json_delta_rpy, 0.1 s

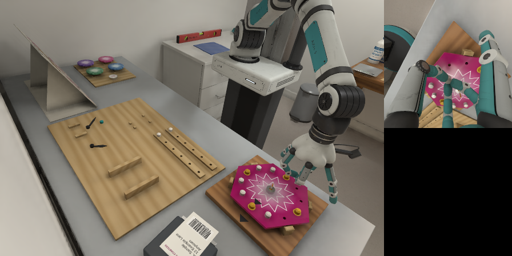R 422 526 892, 0 -1 -100, 96 -27 1, 10, tips 0 -13 131, 93 -31 144, 8 10 132, -7 10 132, -90 -29 145. Base. Camera 975 635 1378, -56 -57 -60, -75 65 8

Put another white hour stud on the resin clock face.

{"arm": {"position": {"x": -0.6, "y": 2.5, "z": -8.2}, "grip": 0.00}}
